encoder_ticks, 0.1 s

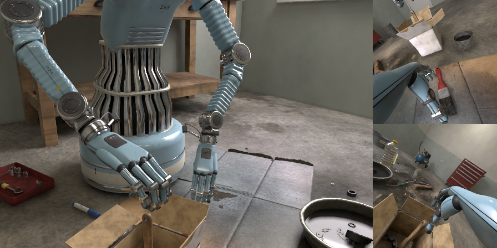R joints 48 67 -50 74 21 3 54, 690 -323 324, 8 10 -99, 95 29 10, 62, tips 16 49 128, 25 128 128, 6 128 127, -11 129 122, -28 131 107. L joints 54 32 -80 70 9 -22 54, 447 16 119, -32 13 -94, -69 65 32, 108, tips 16 -23 126, 25 -156 128, 6 -155 127, -11 -156 123, -28 -156 103. Torso joints 25. Camera 1212 -610 682, -76 57 -31, 60 80 1
2593,2814,1474,2893,2285,2078,2663,62,16,49,128,25,128,128,6,128,127,-11,129,122,-28,131,107,2661,2411,1135,2843,2147,1797,2660,108,16,-23,126,25,-156,128,6,-155,127,-11,-156,123,-28,-156,103,25

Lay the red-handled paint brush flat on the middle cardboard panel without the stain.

2594,2811,1475,2889,2283,2078,2661,62,16,49,128,25,128,128,6,128,128,-11,129,122,-28,131,106,2700,2353,1083,2777,2168,1751,2621,108,16,-22,126,25,-155,128,6,-155,127,-11,-155,123,-28,-156,103,25
